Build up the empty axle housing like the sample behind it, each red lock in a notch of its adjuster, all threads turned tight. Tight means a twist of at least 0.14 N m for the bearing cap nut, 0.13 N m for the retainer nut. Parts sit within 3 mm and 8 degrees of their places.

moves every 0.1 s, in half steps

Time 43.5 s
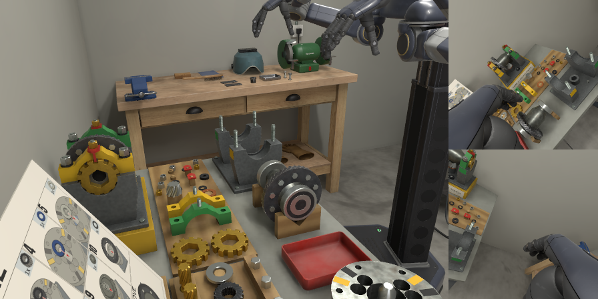C523 R542527563500600500400500500096t515488623i521606624m504606625r487607622l472604602e575509634 L573532465500600500600500499096t515512623i521394624m504394625r487393622l472396602e651535447

R503498503 L503498503
Re495512493
Re488528483
Re485540477
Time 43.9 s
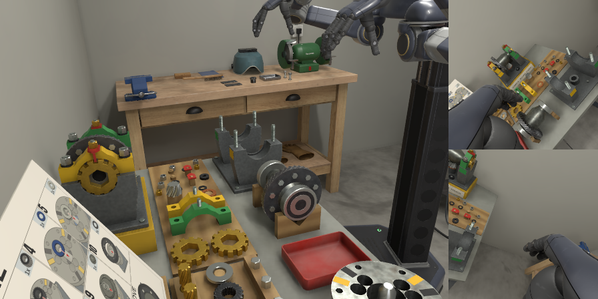C523 R542527563500600500400500500096t515488623i521606624m504606625r487607622l472604602e574512632 L573532465500600500600500499096t515512623i521394624m504394625r487393622l472396602e651535447

Re487540479
hold
hold
hold
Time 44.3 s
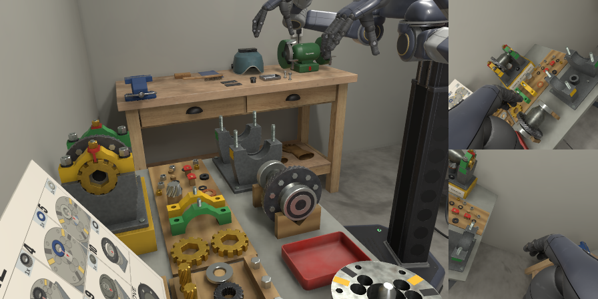C523 R542527563500600500400500500096t515488623i521606624m504606625r487607622l472604602e572517630 L573532465500600500600500499096t515512623i521394624m504394625r487393622l472396602e651535447

B501501500
B504504503
B511511508
B519520513
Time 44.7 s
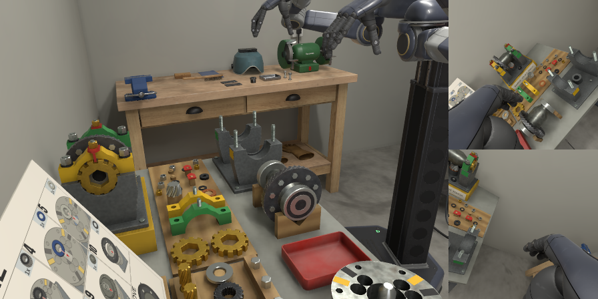C523 R540527559500600500400500499096t515488623i521606624m504606625r487607622l472604602e570517626 L573531461500600500600500501096t515512623i521394624m504394625r487393622l472396602e650535444

B526527517
B531534522
B536539526
B540543528
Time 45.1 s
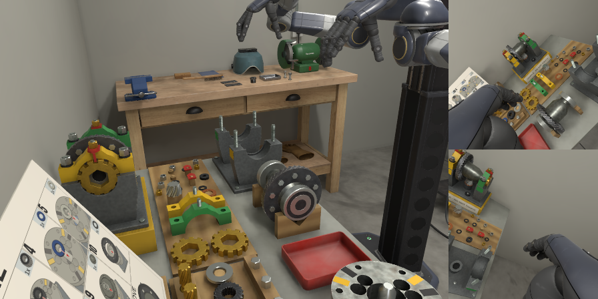C523 R526527533500600500400500492096t515488623i521606624m504606625r487607622l472604602e553517606 L565532438500600500600500508096t515512623i521394624m504394625r487393622l472396602e645535429

B543546529
B544548531
B545548532
B544547531
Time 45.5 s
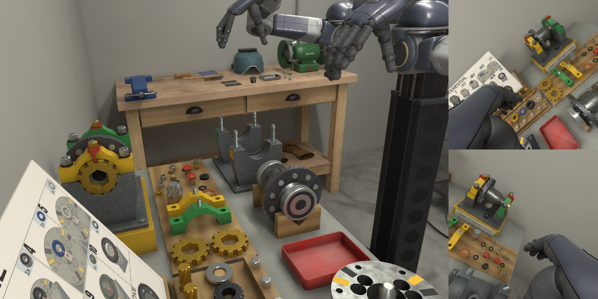C523 R512527503500600500401500483096t515488623i521606624m504606625r487607622l472604602e532517574 L560532412500600500599500516096t515512623i521394624m504394625r487393622l472396602e640535407

B542545529
B538542527
B534537524
B529531520
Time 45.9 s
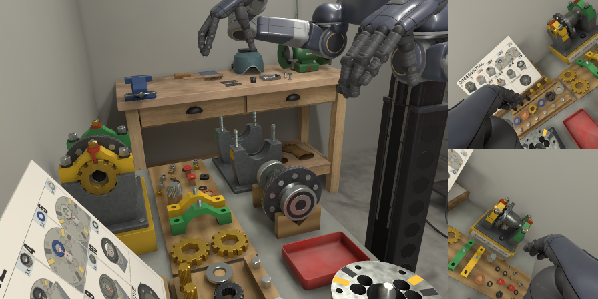C523 R501527468500600500403500474096t515488623i521606624m504606625r487607622l472604602e515516544 L557532382500600501597500525096t515512623i521394624m504394625r487393622l472396602e637535387

B523524516
B516516511
B509509506
hold
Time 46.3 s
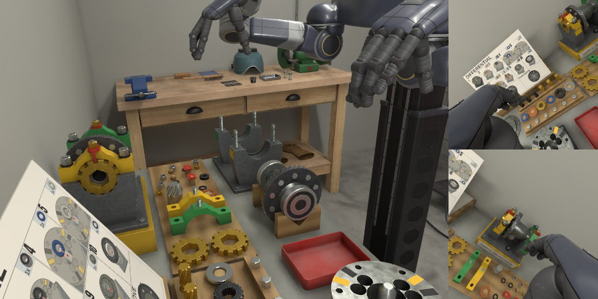C523 R498527457500600500404500472096t515488623i521606624m504606625r487607622l472604602e509516531 L556532373500600501596500528096t515512623i521394624m504394625r487393622l472396602e637535378

hold
hold
hold
hold
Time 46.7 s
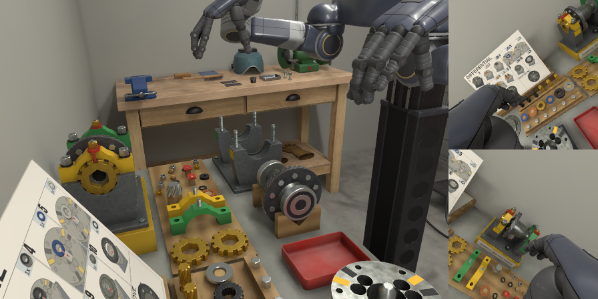C523 R499527458500600500404500472096t515488623i521606624m504606625r487607622l472604602e509516531 L557531373500600500596500528096t515512623i521394624m504394625r487393622l472396602e636535378

hold
hold
hold
hold
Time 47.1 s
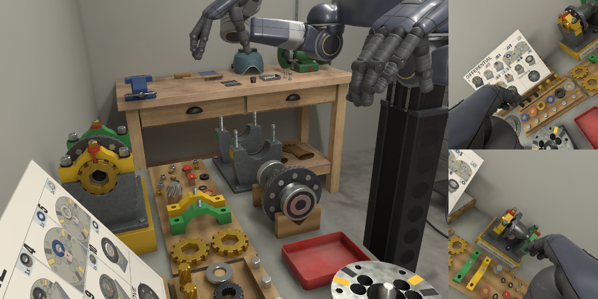C523 R498527458500600500404500472096t515488623i521606624m504606625r487607622l472604602e509517531 L557532373500600501596500528096t515512623i521394624m504394625r487393622l472396602e636535378

hold
hold
Li498500500m500512501r500507501l500501501
Li496500500m500543488r500533498l502518507
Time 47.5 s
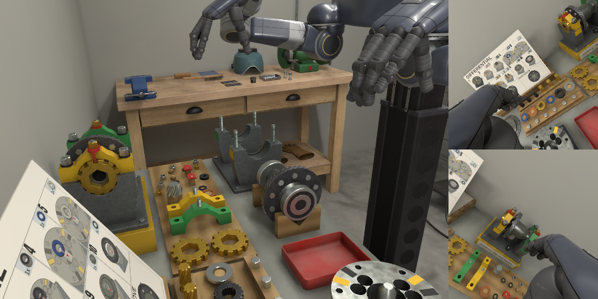C523 R498527458500600500404500472096t515488623i521606624m504606625r487607622l472604602e509517531 L557532373500600500596500528096t515512623i520394624m504403626r488399622l472397603e636535378

Li495500500m501558464r501561474l505549500
Lm502541455r502553453l507561474
Li498500500m501517468r500527452l504540454
Lr501506474l501514462
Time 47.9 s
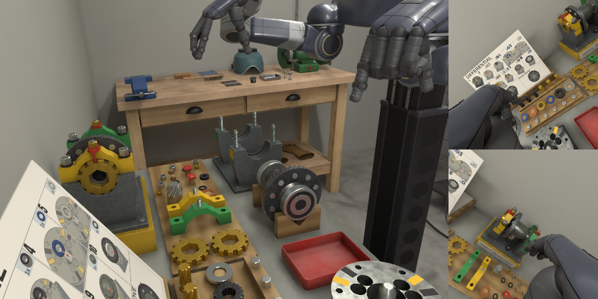C523 R498527458500600500404500472096t515488623i521606624m504606625r487607622l472604602e509517531 L557532373500600500596500528072t515512623i515395624m506456580r489460572l478462571e636535378

Lm501502493r501501494l500500482
Lr501500498
Rm500499500 Lr500500498l500499497
Ri498500500m500488501r500494501l500499500 Lm500500499r500499496l501500498
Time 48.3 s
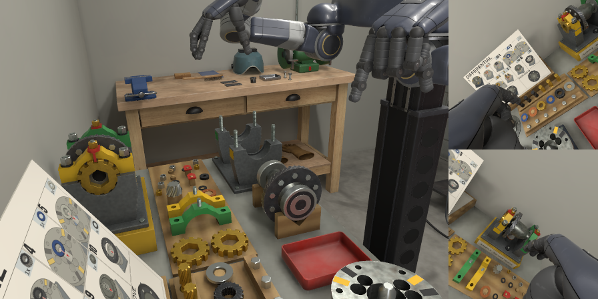C523 R498527458500600500404500472096t515488623i521606624m504605625r487606622l472604602e509517531 L557532373500600500596500528071t515512623i515394624m506457575r490460568l478461560e636535378

Ri496500500m500457488r500467498l502482507
Ri495500500m502443464r502439474l505451500
Rm502459455r502447453l507439474
Ri498500500m502483468r504473453l505459452
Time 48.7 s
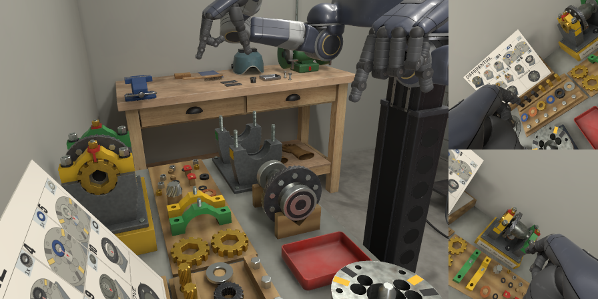C523 R498527458500600500404500472072t515488623i516604624m506546585r490542585l478542589e509517531 L557532373500600500596500528071t515512623i515394624m506457574r490460566l479461559e636535378

Rr502494475l503487463
Rm500498493r500499492l500500483
Rr500500495l500501494
R500502513t500507501i500493501m500500497 L495504512500502500500t500493502i500507502
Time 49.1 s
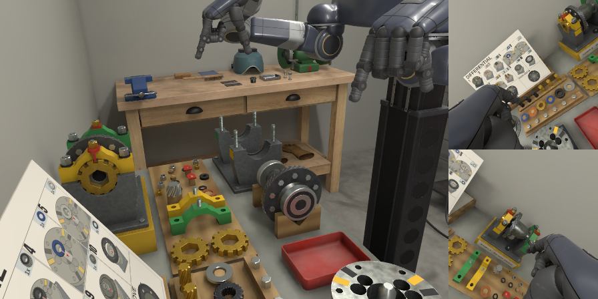C523 R498527458500600500404500472071t515488623i515605624m506543575r490540568l478539560e509516531 L557532373500600500596500528071t515512623i515395624m506457574r490460566l479461559e636535378

R495510535t500512502i500489502e492498538 L484516528500508500500t500488502i500511502
R489518561500498500500t500513501i500487501e489490576 L472530549500516500500t500489501i500512501
R485526584t500512500i500487500e492486607 L459540568499522502500t500490500i500511500
R484532598500498500500t500510500i500489500e497496620 L452548580499524502500t500492499i500510499
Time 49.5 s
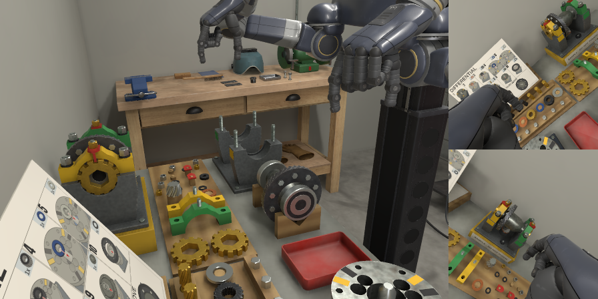C523 R496532472500600500404500471046t515505625i515587625m506544574r490540566l478539559e507515546 L549539384500600500599500515048t515497625i515411626m506457574r490460566l479461559e633539377

R483534602500498500500t500503500i500497500e502514616 L451552584500526500500t500490500i500511500
R481534601t500514499i500487499m500500498r500501498l501500499e512518617 L451552581500526500500t500489500i500512500
R482534600500498500500t500501500i500498500m501500500r500501500l501500500e522522614 L451552581502526501500t500489500i500505500
R481534601501496498500t501512499i501488499m500500498r500500498l500500499e526538607 L451552581502526501500i500504500
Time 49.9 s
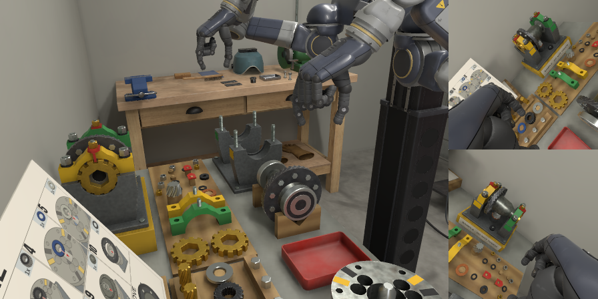C523 R491540494499600500405499469034t515513625i515579625m506544574r490540566l479539559e510518572 L538551402500600501600500495030t515484625i515422625m506457574r490460566l479461559e623545375

R481534601t500497500i500505500m500500501r500500501l500500501e530548598 L451552581499526502500i500508499m500500499r500500499
R481534601500498500500e539554594 L449554583499526502500t500501500i500502500m500499500r500501500
R483536602500498500500e547562591 L449554583502526501500t500495499i500506499r500500499
R481534601500498500500e553560580 L451552581502526501500t500499500i500498501r500500501
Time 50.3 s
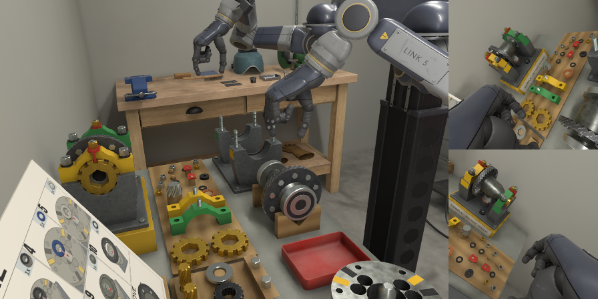C523 R487548516500600500405500467037t515511624i515583625m506544574r490540566l479539560e519530593 L527564420500600501597500475023t515481624i515428625m506456574r490460566l479461559e610549374

R481534601500498500500 L451552581499526502500i500498500
R481534601500498500500t500499500 L451552581499526502500
R481534601500498500500e571554559 L451552581500526503500m500501500
R482534600500498500500 L449552580502526501500r500500499
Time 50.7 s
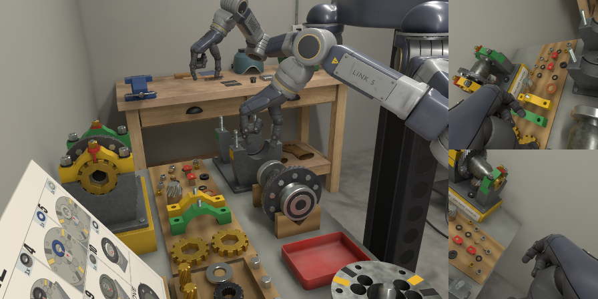C523 R483556539500600499406500466038t515510624i515583625m506544574r490540566l479539560e534543608 L515575438500600500590500456026t515482624i515425625m506456574r490460567l479461559e593554376

R482534600500498500500 L451552578502526501500e427516525
R482532597502496501500 L451554578500526503500e429514529
R483532592 L451554578500526503500
R486528579 L451552578502524501500
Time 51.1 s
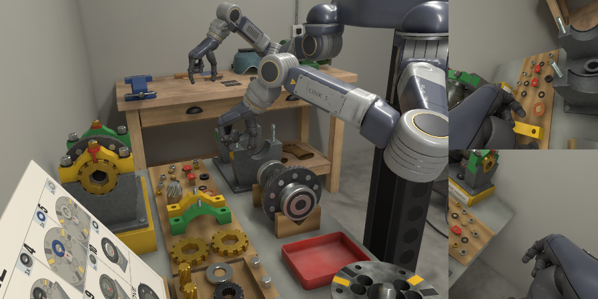C523 R479563560500600499407499464038t515510624i515583625m506544574r490540566l479539560e548554615 L504588456500600500579500439025t515482625i515425625m506457574r490460566l479461559e577558383

R491520558 L451552578502524501500
R496510533 L451554578500518503500e435516550
R500502513500498500500 L452554577500508503500e438512553
L450552576e441514558
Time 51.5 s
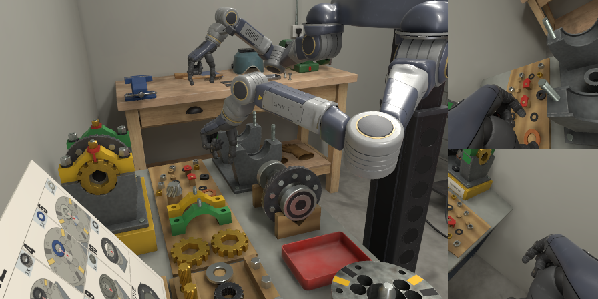C523 R477565566500600499407500463038t515510624i515583625m506544574r490540566l479539560e553558615 L494598472499600500572501431025t515482625i515425625m506457574r490460566l479461559e562562394

L451552578e444516565
L452550577e447514567
L453548573e453512570
R503498500 L459542562e463510563
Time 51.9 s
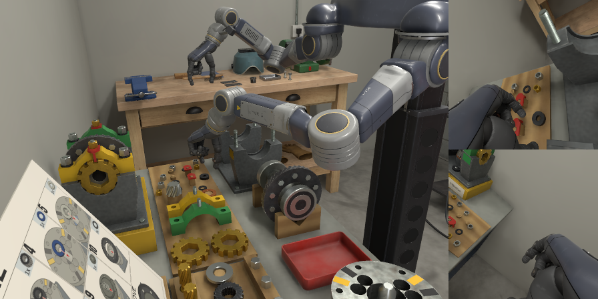C523 R477565566500600499407500463038t515510624i515583625m506544574r490540566l479539560e553558615 L484610490499600500572501431025t515482625i515425625m506457574r490460566l479461559e551565409

L471530544
L482516524
L492504506
hold
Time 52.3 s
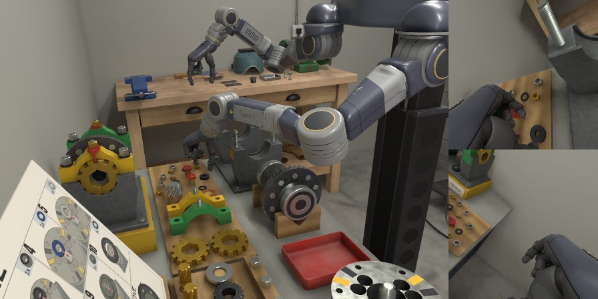C523 R477565566500600499407500463038t515510624i515583625m506544574r490540566l479539560e553558615 L479615496499600501572501431025t515482625i515425625m506457574r490460566l479461559e547566417

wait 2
L503498500
hold
R505496497 L506496499
hold
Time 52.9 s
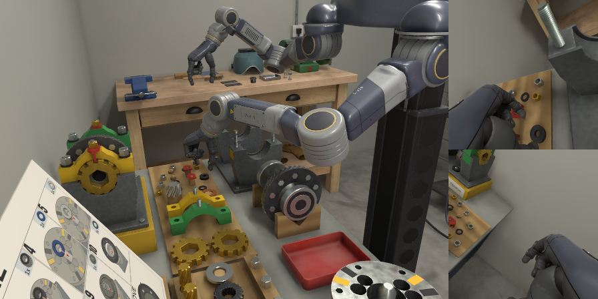C523 R478565566500600499407500463038t515510624i515583625m506544574r490540566l479539560e553558615 L479615497499600501573501431025t515482625i515425625m506457574r490460566l479461559e547566416

hold
hold
hold
L501512498
L500524500
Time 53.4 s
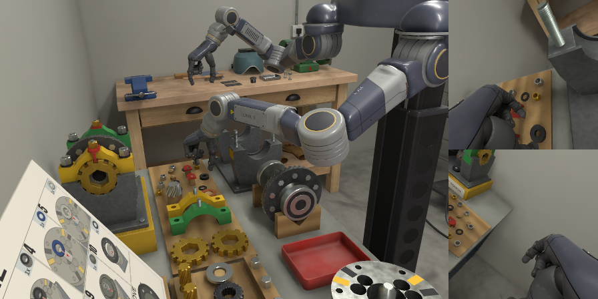C523 R478565566500600499407500463038t515510624i515583625m506544574r490540566l479539560e553558615 L479615496499600501573501431025t515482625i515425625m506457574r490460566l479461559e547566416

L502528501
L503528500
L503526497500500500500
L504522498
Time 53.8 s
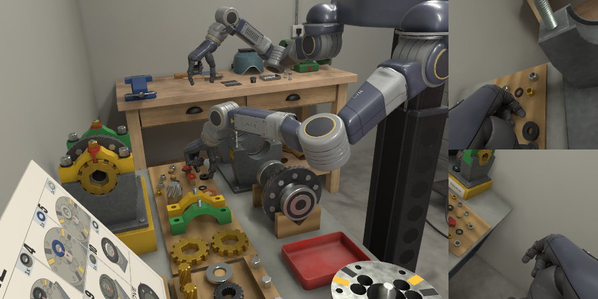C523 R478565566500600499407500463038t515510624i515583625m506544574r490540566l479539560e553558615 L479621497499600501573501431025t515482625i515425625m506457574r490460566l479461559e549569418

L503510500
L503502500
hold
hold
Lt500495500i500504500
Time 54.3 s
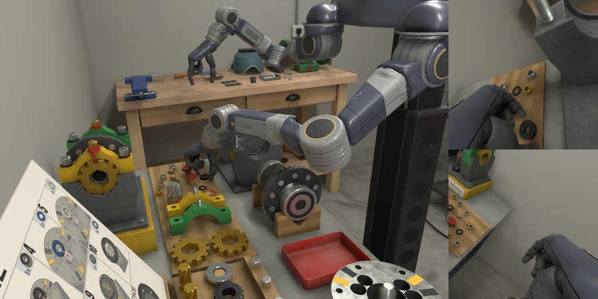C523 R478565566500600499407500463038t515510624i515583625m506544574r490540566l479539560e553558615 L479623497499600501573501431026t515482625i515425625m506457574r490460566l479461559e549570418

hold
Lt500494500i500504500
Lt500495500i500504501
Lt500494500
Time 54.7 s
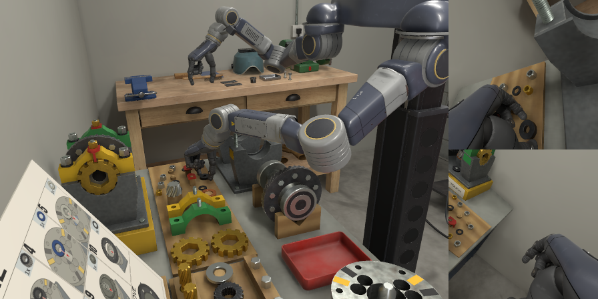C523 R478565566500600499407500463038t515510624i515583625m506544574r490540566l479539560e553558615 L479623496499600501573501431019t515478625i516430626m506457574r490460566l479461559e549570418

Lt500494500i499505500
Lt500494499i500507499
Lt500493499i500507499
Lt500495499i500504499
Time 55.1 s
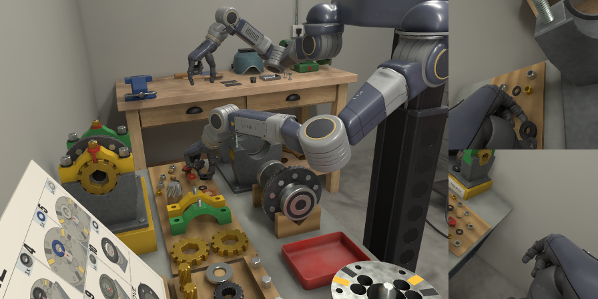C523 R478565566500600499407500463038t515510624i515583625m506544574r490540566l479539560e553558615 L479623497499600501573501431015t515475625i515434626m506457574r490460566l479461559e549570418

Lt501494499i501505499m500500498r500499498l500499498
Lm500500497r500500497l500500498
Lm500500497r500500497l500500498
Lt500494499i500504499m500500497r500500497l500499498
hold
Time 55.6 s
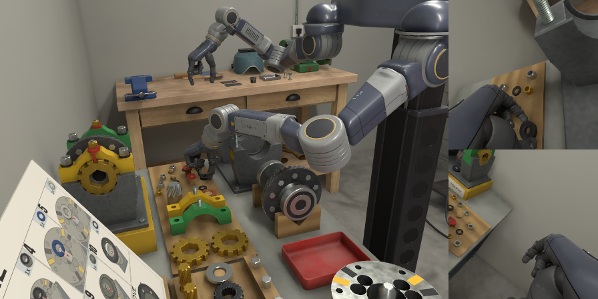C523 R478565566500600499407500463038t515510624i515583625m506544574r490540566l479539560e553558615 L479623497499600501573501431014t515475625i515435626m507457570r490460562l479460556e549570418

hold
L503480500500498500500m500499498r500499499l500500499
L506458502500494500500e491478492
L521436509502484501500e492474488
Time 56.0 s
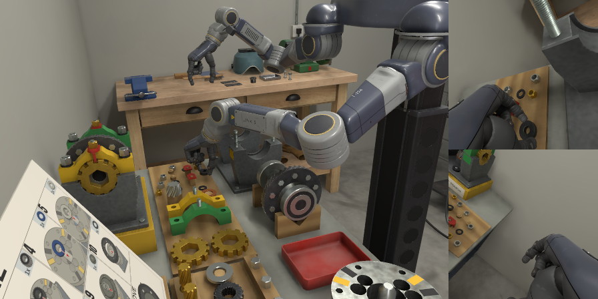C523 R478565566500600499407500463038t515510624i515583625m506544574r490540566l479539560e553558615 L479619497499600501574501433015t515475625i515434626m507456568r490459561l478460555e548568417

L542426519500474500500e492474491
L559426526500468500500e490476500
L571434533500466500500e485480511
L579446540500464500500
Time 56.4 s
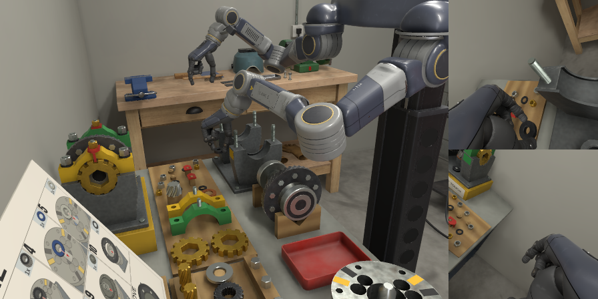C523 R478565566500600499407500463038t515510624i515583625m506544574r490540566l479539560e553558615 L493603503499600501589501454015t515475625i515434626m507456568r490459561l478460555e546563417

L584456543500464500500
L588470544500464500500
L592488545498466499500e478502565
L591516544500466497500e483510571
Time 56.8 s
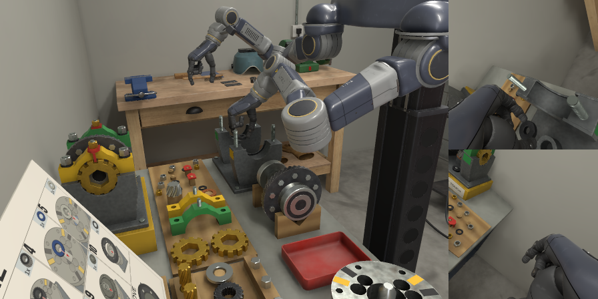C523 R478565566500600499407500463038t515510624i515583625m506544574r490540566l479539560e553558615 L512598513498600500598502479015t515475625i515434626m507456568r490459561l478460555e541563428

L580542538498466499500e491522573
L558564527500466500500e503534562
L536576517500470500500
L519564508500478500500
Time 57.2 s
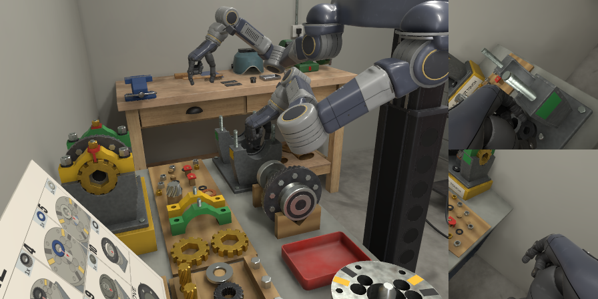C523 R478565566500600499407500463038t515510624i515583625m506544574r490540566l479539560e553558615 L522610518498600500600502501015t515475625i515434626m507456568r490459561l478460555e542570441

L509544502500484500500
L504522498
hold
hold
hold
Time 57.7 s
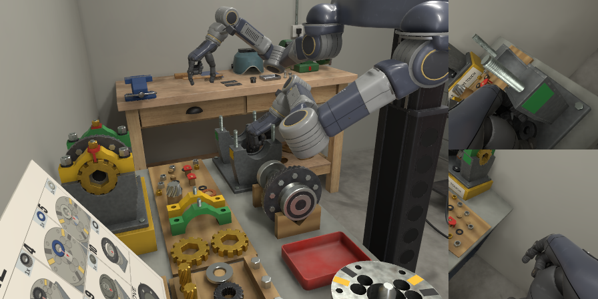C523 R478565566500600499407500463038t515510624i515583625m506544574r490540566l479539560e553558615 L523616518499600500600502508015t515475625i515434626m507456568r490459561l478460555e544573443

L503502500
L502510501
L503516500
L501520498
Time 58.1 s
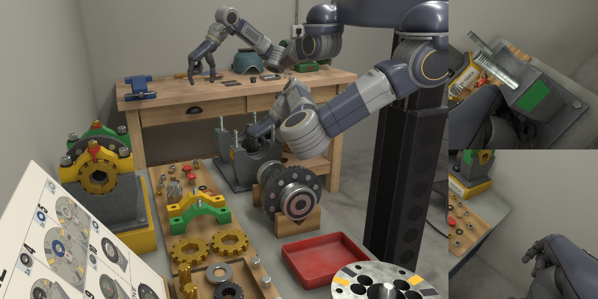C523 R478565566500600499407500463038t515510624i515583625m506544574r490540566l479539560e553558615 L523618519498600500600502507015t515475625i515434626m507456568r490459561l478460555e544574443

L501522498
L503518500
L503510497t502494499
hold
